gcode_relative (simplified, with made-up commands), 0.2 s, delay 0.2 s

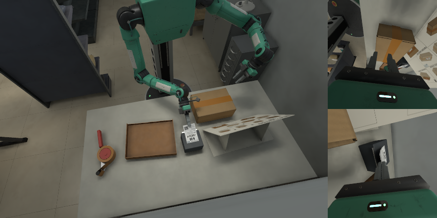R 669 -87 114, 88 -12 -46, 46 -7 89, 0. L 530 306 220, -7 -50 -86, 99 -15 1, 30. Base. Camera 1057 -328 1066, -50 12 -86, 34 94 -7

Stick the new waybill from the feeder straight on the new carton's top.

T1 G91 G1 X-12.8 Y1.6 Z22.7 A0.0 B0.0 C0.0 S0.0
